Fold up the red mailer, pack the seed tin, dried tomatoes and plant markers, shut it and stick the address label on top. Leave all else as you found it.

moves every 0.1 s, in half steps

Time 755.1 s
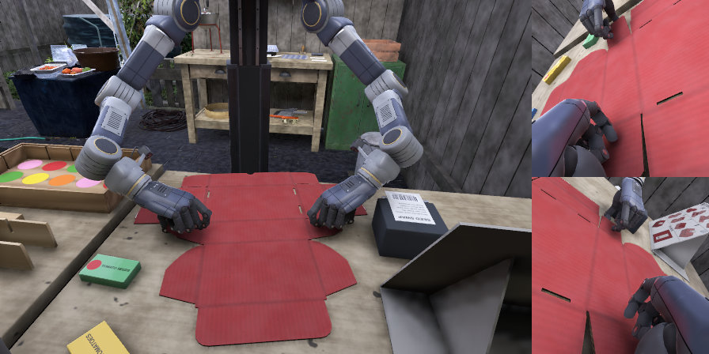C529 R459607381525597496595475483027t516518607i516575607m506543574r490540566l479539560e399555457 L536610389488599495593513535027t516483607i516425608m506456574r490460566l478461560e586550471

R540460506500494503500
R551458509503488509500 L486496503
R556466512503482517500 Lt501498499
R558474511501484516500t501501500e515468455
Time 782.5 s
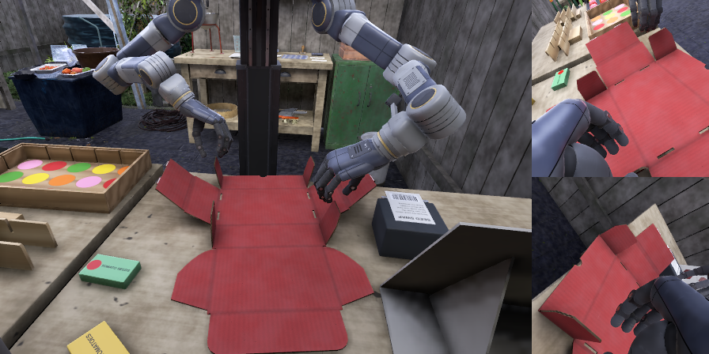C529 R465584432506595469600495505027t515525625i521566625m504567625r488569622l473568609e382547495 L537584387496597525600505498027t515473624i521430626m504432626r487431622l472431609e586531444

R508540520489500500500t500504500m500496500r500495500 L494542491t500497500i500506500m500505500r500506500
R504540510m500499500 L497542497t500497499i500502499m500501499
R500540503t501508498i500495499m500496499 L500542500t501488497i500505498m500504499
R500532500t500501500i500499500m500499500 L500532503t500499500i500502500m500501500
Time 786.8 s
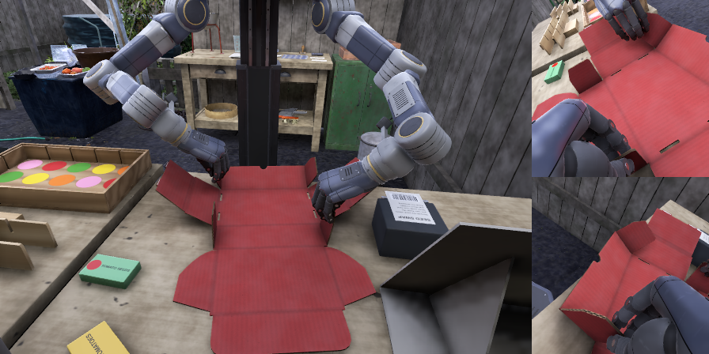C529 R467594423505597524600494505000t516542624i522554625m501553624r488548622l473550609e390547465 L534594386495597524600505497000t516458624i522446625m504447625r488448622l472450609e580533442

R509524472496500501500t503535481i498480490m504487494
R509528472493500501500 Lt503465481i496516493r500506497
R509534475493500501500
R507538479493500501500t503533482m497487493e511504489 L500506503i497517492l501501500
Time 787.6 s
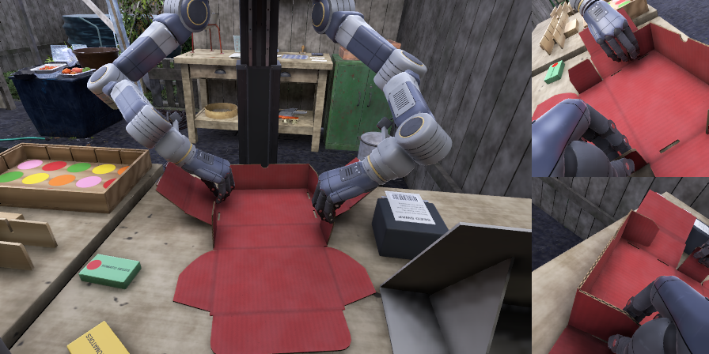C529 R470602413505598520600494505000t514543624i520554625m506555627r488549622l473550609e396548459 L534594386495597524600506497000t516459624i522446625m504447625r487448622l472451609e580533442

R499516501496500501500
hold
Ri500481491m505483490 Li501519491
L501506501499498499500
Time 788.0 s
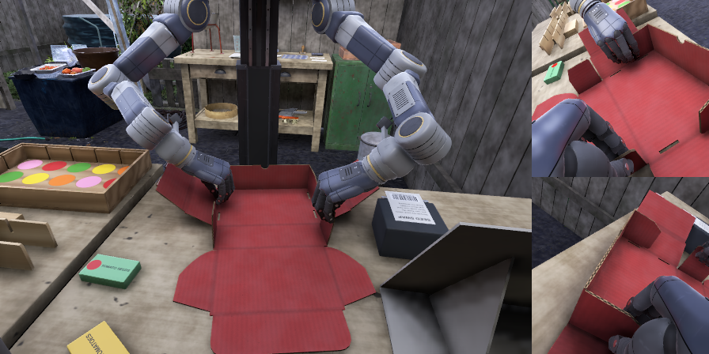C529 R470603413505598519600494505000t514543624i520554625m501554626r488548622l473550609e396548459 L534594386495597524600506497000t515458624i518446625m503447625r487448622l472451609e580533442

L504504510487496498500
L510502521475496500500
R497510506496500501500 L508502528467496501500i499517492m501511495l500501500
L504504530467496501500
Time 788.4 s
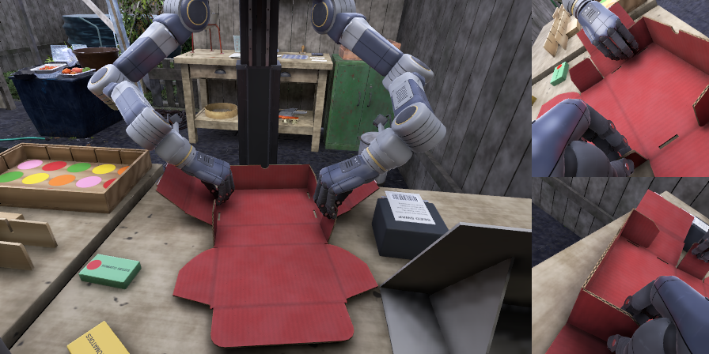C529 R470603413505598519600494504000t515542624i522554625m503554627r488548622l473550609e396549460 L536594388495600508600505498000t515459624i521447625m503447626r487448622l472451609e591538451

R499512504 L501506530467498501500
R499512504 L498508530466498500500t503466481i497516492r502507497l501499500e536530566
L495510530466498500500e529530567
L494512531466498500500e520534567
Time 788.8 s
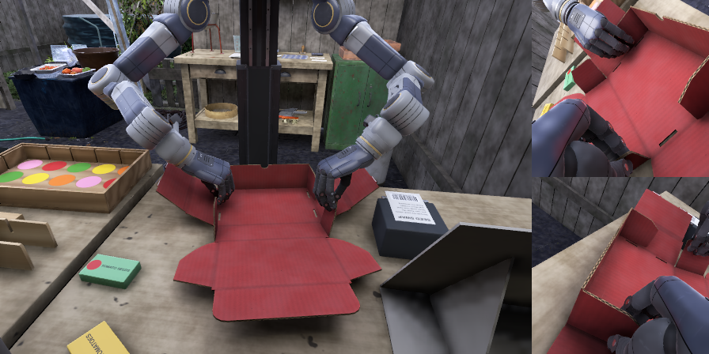C529 R470603413505598519600494504000t515542624i522553625m503555627r488548622l473550609e396548460 L536594392495598482600505499000t513459624i516447624m503446626r487448622l472450609e599544466

L491512531467500498500i503519491m502511494l501501499
L488514531469500497500
Rm502482488 L487516530468500495500
L487516530468498495500i500517492l499500500
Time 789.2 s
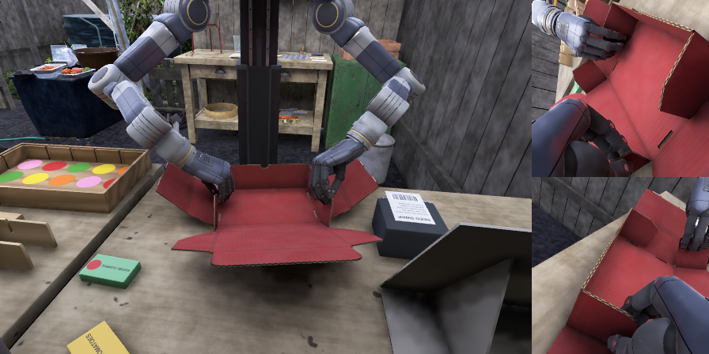C529 R470603413505598519600494504000t515542624i522553625m504555627r488548622l473550609e396549460 L535594397497591458600502499000t514459624i521447625m504447626r488448622l473450609e601551480

L488518528468498495500
Rm500483489 L487518527470500495500
L490514518482500498500t506466482i502518492
hold
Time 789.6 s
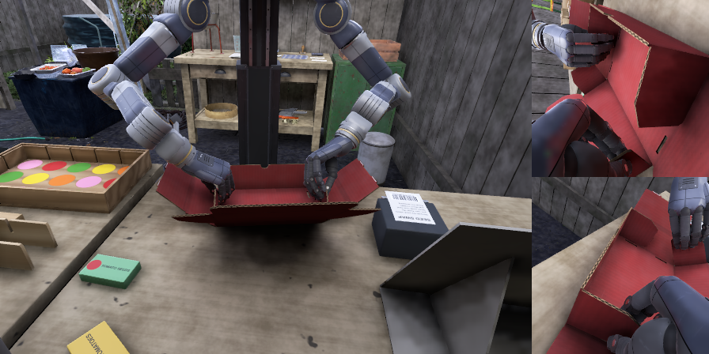C529 R470603413505598518600494504000t515542624i523554625m505555626r488548622l473550609e396549460 L533595400500580440600499499000t513458624i518447625m504447626r487448622l472450609e599557493

L496508504500500500500
Rt504533483 L497508503i500517492
hold
L497508503
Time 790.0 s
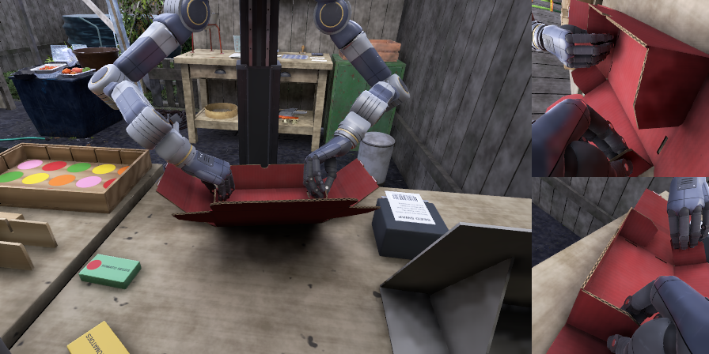C529 R470603413505598519600494504000t515542624i522553625m505555626r488548622l473550609e396549460 L532595400500579439600499499000t514458624i519446625m504447626r488448622l472449609e599558493

L487512510499498499500t506466482i501518491r501507496l499501500
L474516517492498497500
L467518521490498496500
Rt505533482m500482488 L464518524490498496500i496513494r501505498l499501500
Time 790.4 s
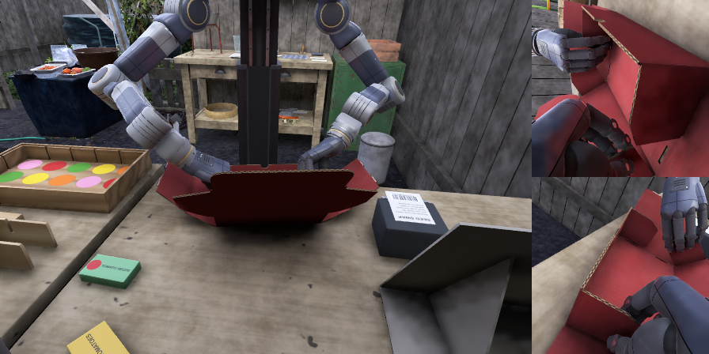C529 R470603413505598519600494504000t515542624i523553625m505555626r488548622l473550609e396549460 L529596402503575434600496501000t516459624i525447625m504448625r488449621l472450609e596560497

L469522525494498497500
L476528527496498499500i496515493r501504498
L481532527499498501500t505468482i499520490l502502499
L484534527497500503500
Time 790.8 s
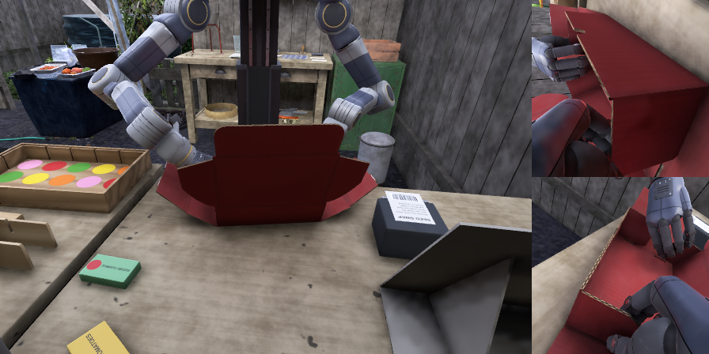C529 R470603413505598519600494505000t516542624i523553625m505555626r488548622l473550609e396549460 L525600405507571430600494503000t514457623i521443626m504448626r488450621l470449610e592564503

L480534522490498504500t506469483i499523489r500503499
L474534519484498504500t506466481i500522490r500502499
Rm500481487 L480532514487500504500
L486518508494502506500
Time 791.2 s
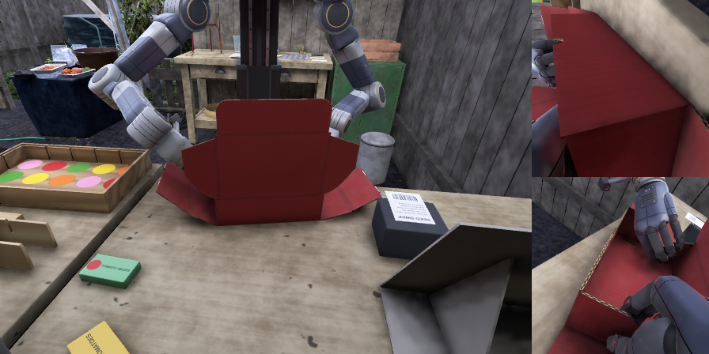C529 R470603413505598519600494505000t516542624i523553625m505555626r488548622l473550609e396549460 L523603407510563423600494508000t514457623i520442626m504448625r488451620l472451609e588566510

hold
hold
L496498501517506503500
L503486497530506502500
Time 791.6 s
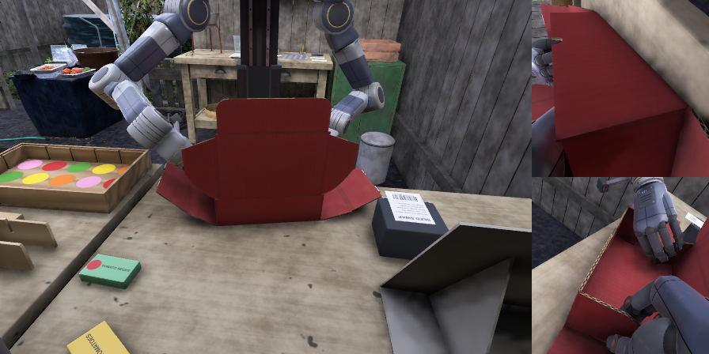C529 R470603413505598519600494505000t516542624i523553625m506555626r488548622l473550609e396549460 L523603407510562422599495509000t514457623i521442626m504448625r488451620l472451609e588566509

L507480493524506502500
Rt505532483i497482492 L511480494516506502500
L521484499t505468482m501511494r501503499l502501500
L527490505e524482505
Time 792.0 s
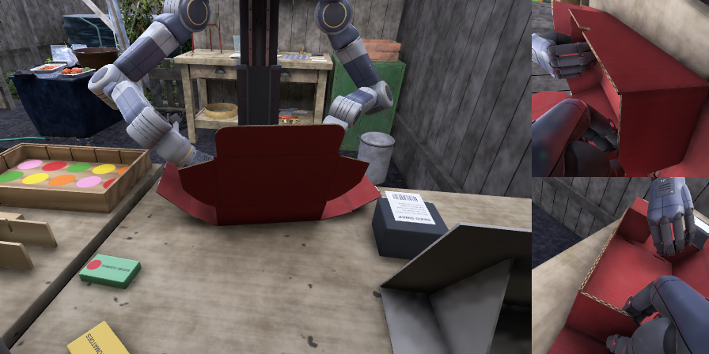C529 R470603413505598519600494505000t516542624i520553625m506555626r488548622l473550609e396549460 L527599406508573432600494505000t515456623i521443626m504446626r488448621l471449610e592564503

Rt506532483i500483493m499480487 L527500510t504468482i498522490m501513493r501506497l503503499e518484519
L522510514497500500500e512488524
L511520517i498519491m499513493
Ri502484493m500480486 L500530517499498501500
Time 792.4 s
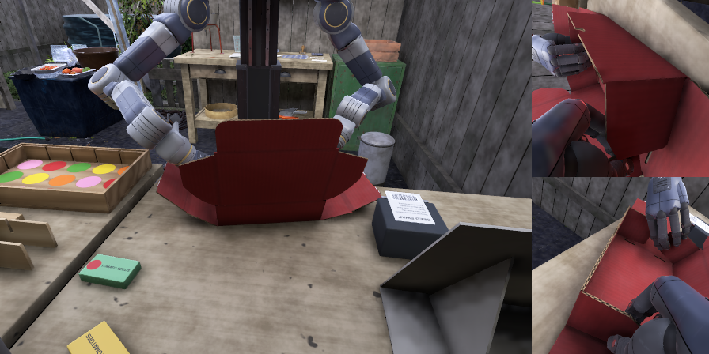C529 R470603414505598519600494505000t515542624i517553625m505555626r488548622l473550609e396548460 L531600409508572431600494505000t515458624i522446625m507447625r488448621l473450609e595561507

L489528514499494501500t505465480i498516492m498511494r501505497
L486524508497492503500
L486528508491496503500e494504517
L493526507483498503500i496516493r500502499l501501499e510492516
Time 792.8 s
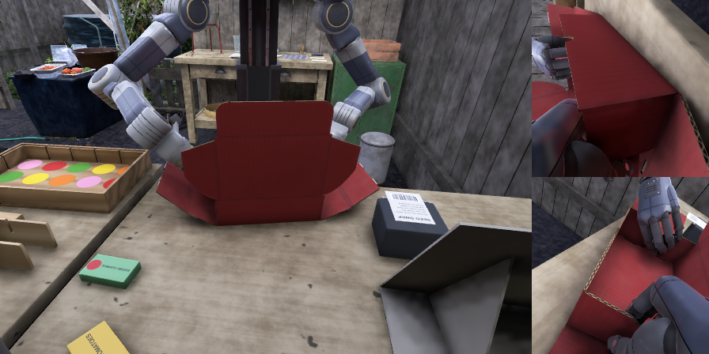C529 R470603414505598519600494505000t514542624i517553625m504554626r488548622l473550609e396549460 L529602410509568427600496509000t515459624i524446625m505448625r488450620l474451609e592563511

L498522507489498500500e508492509
Le503496500
L500514503
hold
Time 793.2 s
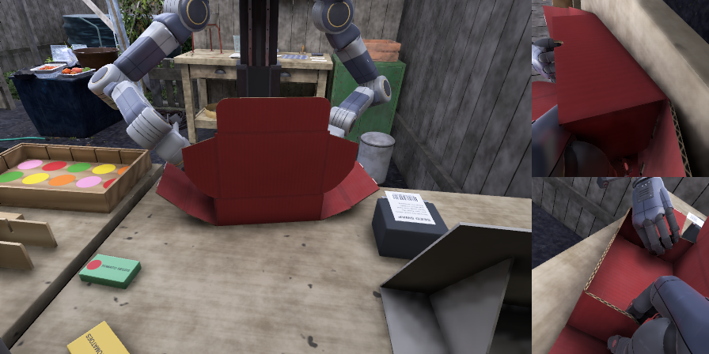C529 R470603414505598519600494505000t514542624i517553625m504554626r488548622l473550609e396548460 L528603410510562422599496510000t514458624i519445625m505447625r488449620l473450609e593562513

hold
R500504500t506528486i503485493m501484490
R500502500497500500500t502512496i502494498m501492496 L503512503501500501500
R499500501t500499500i499500500m500501500
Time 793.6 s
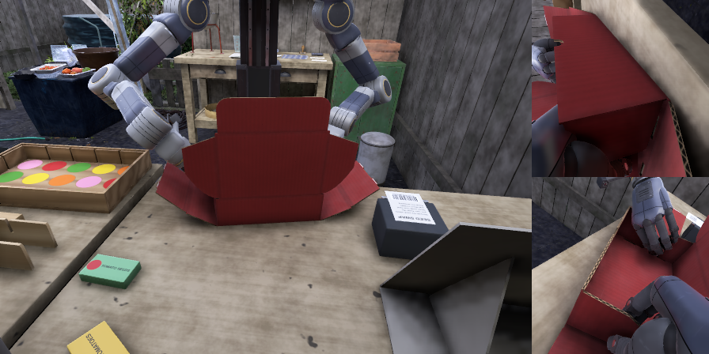C529 R470603413505598519600494505000t515542624i521554625m505555626r488548622l473550609e396548460 L528603410510562423599496510000t514458624i519445625m505447625r488449620l473450609e593562513

R497492503t499498500i497501500m499502500r500502500l500502500 Li501517492l500501500
R496466501486500494500t500497500i498503500m499503500r500504500l500504500
R494436497472500488500t500497500i499504500m500504500r500505500l501503500
R490418496465500487500t500489499i499511499m500509499r500516501l499517500e465494545 L500514503
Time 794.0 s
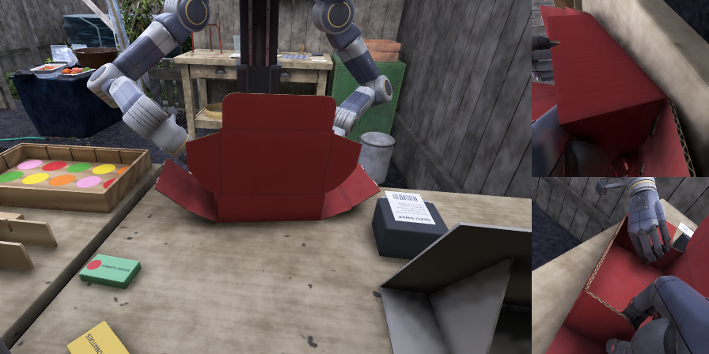C529 R469596413509599509599490506004t514538624i517557625m504558626r488552622l473554610e393548464 L528603410510562422599496510000t514457624i521445626m505447625r488449620l473450609e594561513

R482416496465500484500t500491500i502508500m500507499r500513500l500515500e467492546
R466426494472500483500i502505500r500508499l499511499 Ll500502499
R452438494480500483500i503501501r500503499l500502499
R431452492489500483500t501499500
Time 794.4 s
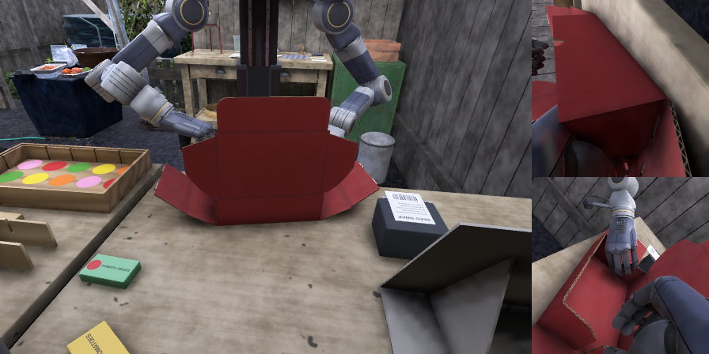C529 R462579411521597487598480509021t514529624i519565625m504565625r488564621l472568609e387548475 L528603410510562422599496510000t514458624i521445625m505447625r488449620l472450609e593562513

R414466492496500482500e485498539
R405478492500500480500i501500500e485494531
R404488490503500480500
R405508489503500480500
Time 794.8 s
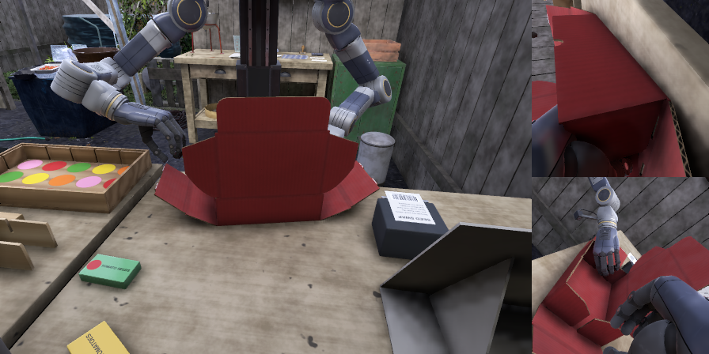C529 R442573408536592486593465509021t515529624i521565625m504565625r488565621l472567609e384547482 L528603410510562422599496510000t514458624i521445625m505447625r488449620l472450609e593562513

R410528488502500479500
R435546491502500479500e507508493
R465560495503498480500e513512487
R493566498502498482500e521520485
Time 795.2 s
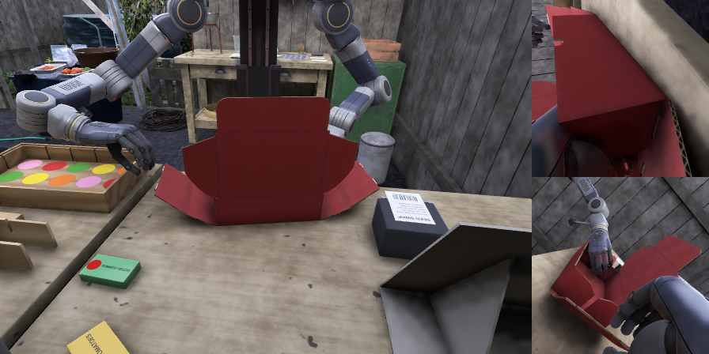C529 R428581406549586487587452509021t515529624i521565625m504565625r488565621l472567609e386550481 L528603410510562422599496510000t514458624i521445625m505447625r488449620l472450609e593562513

R511558500502500482500e524524488
R511536503 Lt507465480i499516493l501502499
R506512503500500497500
hold
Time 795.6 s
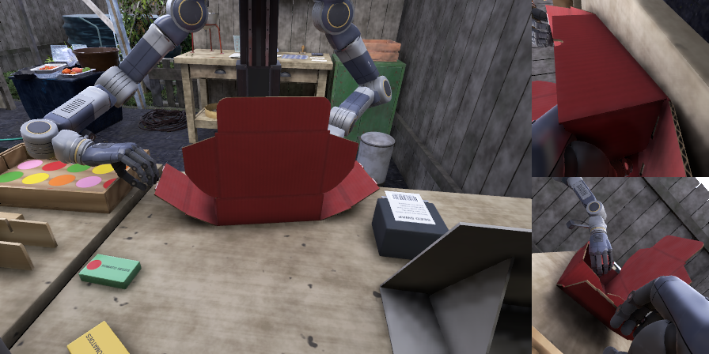C529 R430591406558581488581443509021t515529624i521565625m504565625r488565621l472567609e389553480 L528603410510562422599496510000t514457624i521445626m505447625r488449620l472450609e593562513

hold
R503498500501500501500
hold
R516496502t500491500i500508500m500508500r500508500l500508500
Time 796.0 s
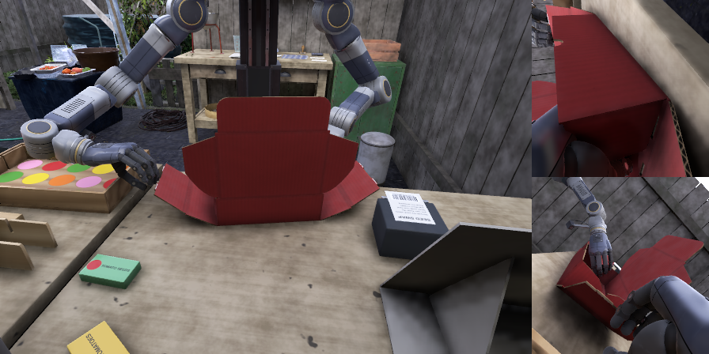C529 R430591406558581489581442508021t515529624i521565625m504565625r488565621l472567609e389553479 L528603410510562422599496510000t515457624i521445626m505447625r488449620l472450609e593562513

R541492502t500483500i500517500m500515500r500512501l500513500
R558488502500500494500t500483500i500517500m500515500r500517500l500516500
R565488507502500484500i500514500m500514501e520520506
R565488507503500480500i500505500m500511500l500506500
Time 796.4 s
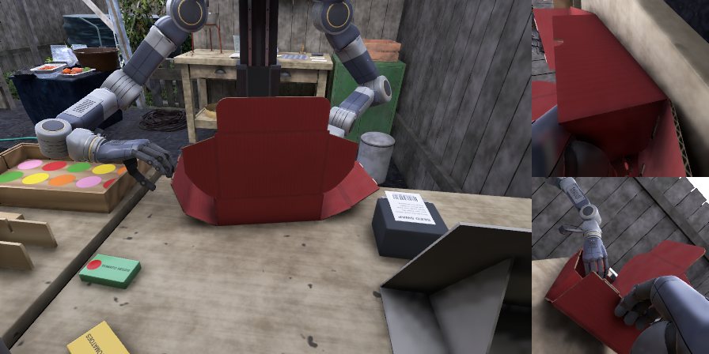C529 R440588407563577488578438508055t515512624i521582626m504581625r488582622l472584609e392556481 L528603410510562422599496510000t515457624i521445626m505447625r488449620l472450609e593562513

R564488505503500480500i500501500m500507500r500502500l500502500
R564486502502500482500i500499500
R562482498500500486500
R562486498500500494500m501500500e513510496
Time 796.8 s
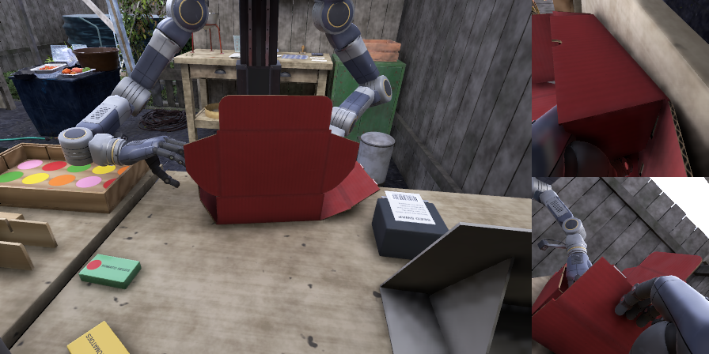C529 R454584407573568490569428507060t515510624i521583626m504587625r488584622l472586609e398561482 L528603410510562423599496510000t515457624i521444626m505447625r488449620l473450609e593562513

R564490497500500506500m500497500
R564496497498500518500m500496500
R559502495495500527500
R551508495495500532500m500498500
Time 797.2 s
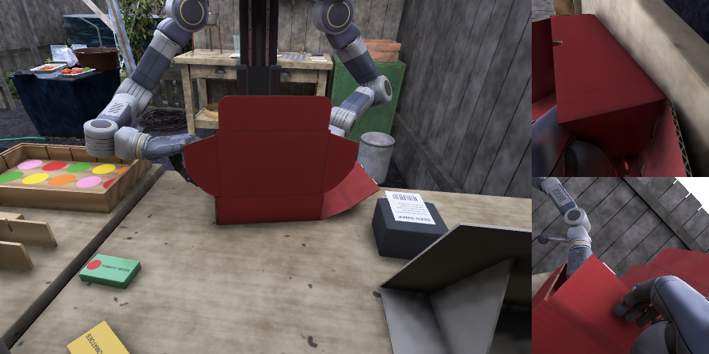C529 R467584406564576489577436508058t515510624i521582625m504584625r488584622l472586609e399561480 L528603410510563423599496510000t515457624i521445626m505447625r488449620l473450609e593562513

R545516498497500540500e482478476
R540524498494502542500e481474474
R533526496488504539500i500503500e486478477
R528524495483506534500e490488487
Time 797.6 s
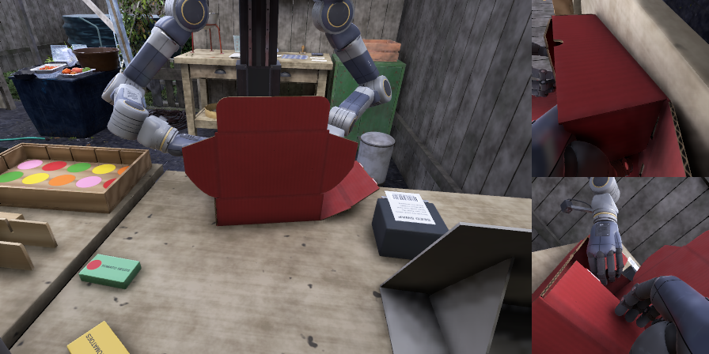C529 R473588405542590486591459510058t515510624i521582625m504583625r488584622l472586609e395556474 L528603410510563423599496510000t515457624i521445626m505447625r488449620l473450609e593562513

R524520493471508528500e494498503
R514512495473508518500
R506502497
Ri500499500
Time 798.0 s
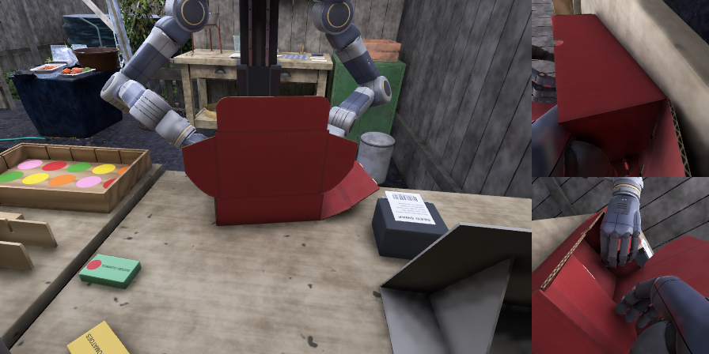C529 R477591403525591468597477510059t515510624i521585625m504583625r488584622l472586609e394556475 L528603410510563423599496510000t515457624i521445626m505447625r488449620l472450609e593562513

R500502500499500501500i500498500
R500502500
hold
Rt500504500i500496500m500497500r500497500l500496500
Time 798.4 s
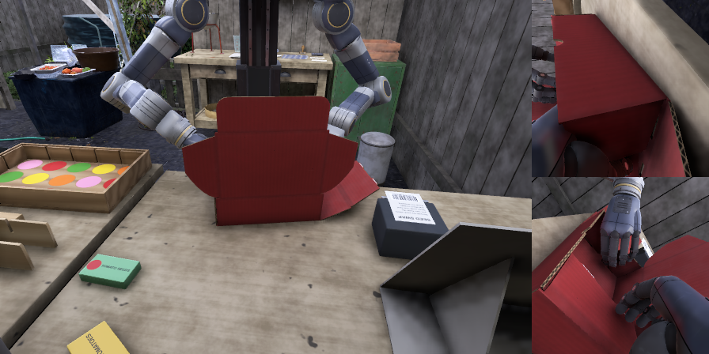C529 R477592403525591468597477510059t515510624i521585625m504583625r488584622l472586609e395556475 L528603410510563423599496510000t515457624i521445626m505447625r488449620l472450609e593562513

R500508500490502501500t500505500i500489500m500495500r500495500l500495500
R499516499479504504500t500501500m500495500r500495500l500495500 Li499515494m499512494r501503499l501502499
R499520499473504507500t500499500i500495500m500495500r500495500l500495500
R497522497473504507500t500501500i499500500m500499500r500494500l500495500
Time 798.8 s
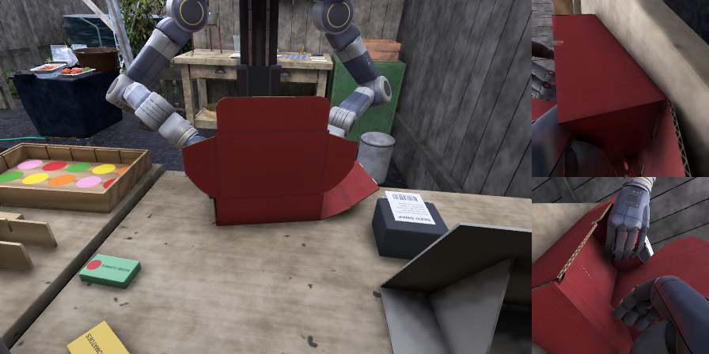C529 R476594402522587456598481511051t515512624i521577626m504578625r488578622l473580609e396559481 L528603410510563423599496510000t514457623i520444626m502447625r488448620l472450609e593562513

R497522497472506505500t500508500i500498500m500499500 Lm503508496
R497522497472506505500
R497520497472504505500t500508499i500495499m500498499r500498500l500498500e509512541
R497522497473504507500t500506499i500495499m500497499r500497500l500496500 Li500516493m501511495
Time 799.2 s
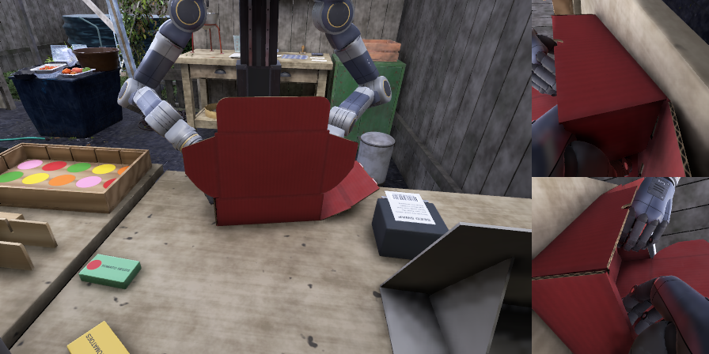C529 R475598401518578440598486510045t515517624i521577625m504577625r488574622l473576609e398563491 L528603410510563423599496510000t514457623i520444626m504447625r488448620l472450609e593562513

R499516496483504505500i500495500m500497500r500496500
Rt501505500i500495500m500497500l500497500
Rt502506500i500495500m500497500r500498500l500498500
Rt502508499i499494499m500497500r500498500l500498500
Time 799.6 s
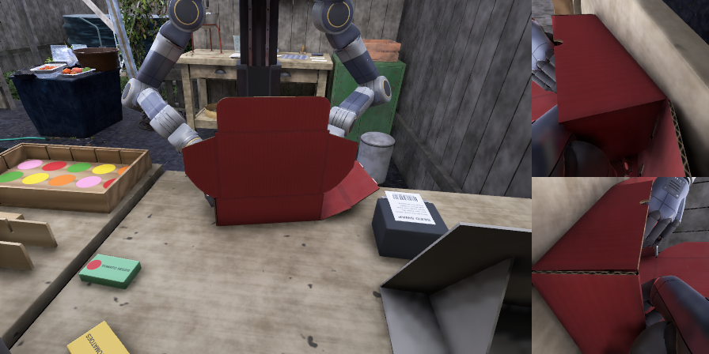C529 R475600401514571431599490510037t515521624i521573625m504573625r488570622l473572609e399564494 L528603410510563423599496510000t514457623i521444626m503447625r488448620l472450609e593562513

Rt502510499m500496500r500498500l500497500
Rt502511498i499493499r500497500
R501502499t502512498i500492499m500497500l500498500
R500500497t503513497i500490498m500497499r500498500l500498500
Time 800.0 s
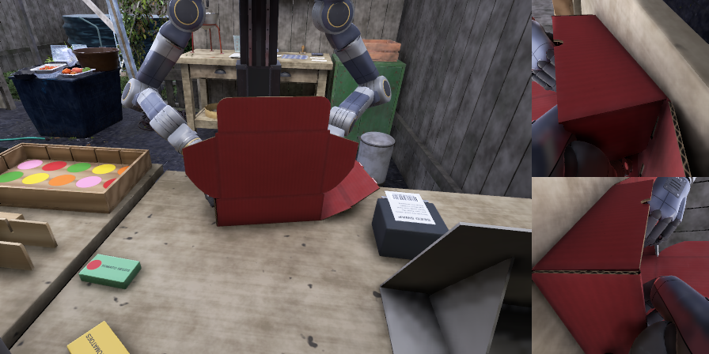C529 R475600400514571431599490510032t514523624i521571625m504569625r488567622l473569609e399564494 L528603410510563423599496510000t514457623i521444626m503447625r488448620l472450609e593562513

R499500499t503514497i500490498m500497499r500498500l500498500
R497500500t503515497i499490498m500497499r500498500l500498500
R499498501t503515497i499490498m500497500r500498500l500498500
R499498501t503515496i499490498m500497500r500498500l500498500
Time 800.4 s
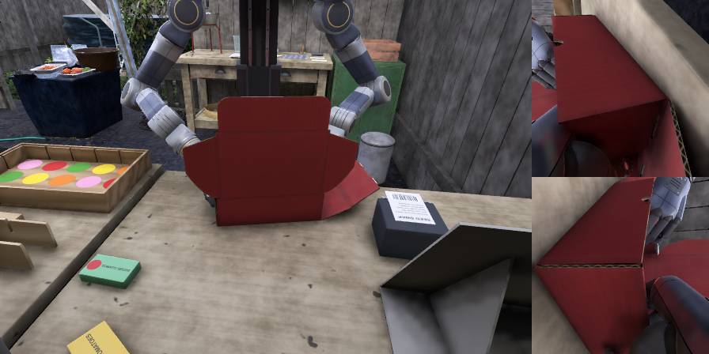C529 R473600400514571431599490510022t515529623i521567625m504565624r488564622l473567609e399564494 L528603410510563423599496510000t514457623i521444626m503447625r488448620l472450609e593562513

R499498501t503515496i499489498m500496500r500498500l500497500
R499498501t503516495i500489497m500496499r500497500
R496498501t504517495i500488497m500495499l500497500
R496498501t504518494i500486496m500494498r500497500
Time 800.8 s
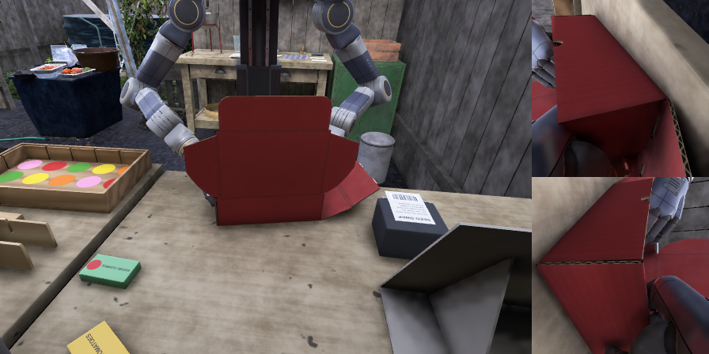C529 R473600400514572432599490510017t515532623i521565625m504564624r488562622l473564609e398563494 L528603410510563423599496510000t514457623i521444626m503447625r488448620l472450609e593562513

R494498500t504519494i499485496r500496499l500498500
R493498498t504520493i499483495m500492498l500498500
Rt504522492i499482494m500491497r500496498
R494496497t504523492i499481494r500495498l500498500
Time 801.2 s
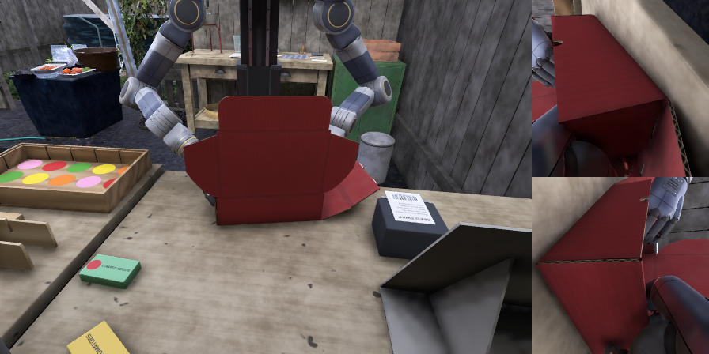C529 R473599400515572432599489510017t515533623i522565626m504563625r487561622l473561609e398563494 L528603410510563423599496510000t514457623i521444626m503447625r488448620l472450609e593562513

Rt504524491i498480493m501490496 Lm502511494l500502500
R493494498t504525490
R493494498t504526489i499479492
hold
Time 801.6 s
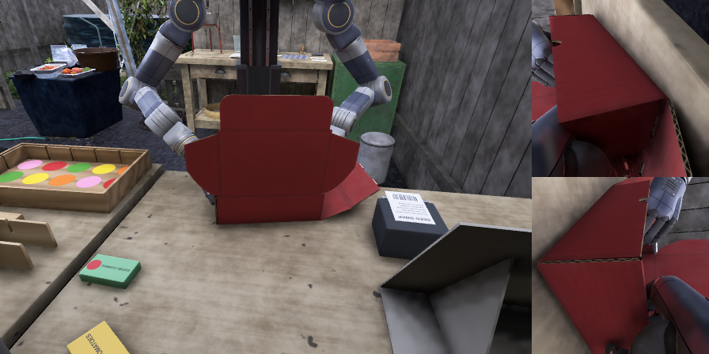C529 R472599400515572432599490511016t515533623i521565626m505563625r487561622l473560609e398563494 L528603410510563423599496510000t514457623i521444626m503447625r489449620l472450609e593562513

R493496496t505527488i499478492m500489495r501495498
hold
Rt505529487i499477491m500488495
hold
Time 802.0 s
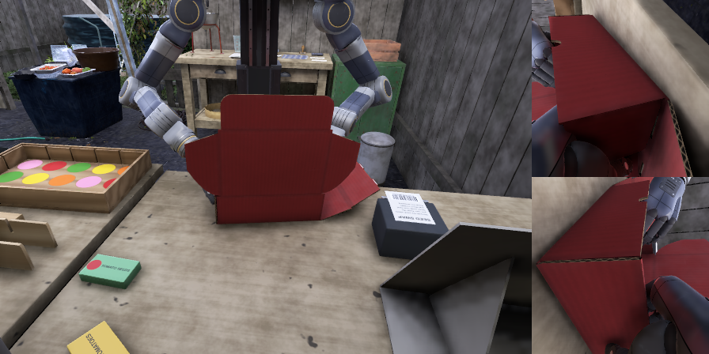C529 R472598400515572432599490511016t515534623i522565626m504563625r487561622l473560609e397563494 L528603410510562423599496510000t514457623i521444626m504447625r489449620l472451609e593562513

hold
R494496497
R494494497
R493494498
R493494498
